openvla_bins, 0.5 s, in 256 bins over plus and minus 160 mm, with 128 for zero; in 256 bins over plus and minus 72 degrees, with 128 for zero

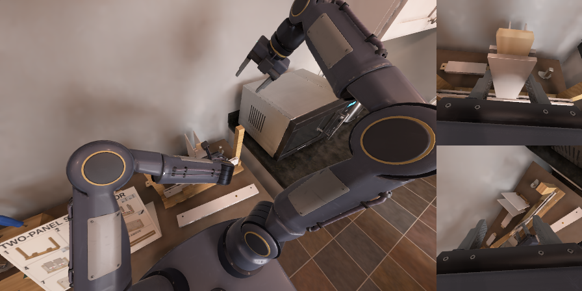R 108 -224 505, -42 30 86, 81 55 21, 80. L -74 53 681, -40 -15 90, 87 -37 32, 57. Base. Head -29 49. Camera 1597, 0 -66 -75

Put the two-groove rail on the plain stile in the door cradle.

128 128 128 128 128 128 185 127 130 134 128 127 127 108 128 128 128 128 128
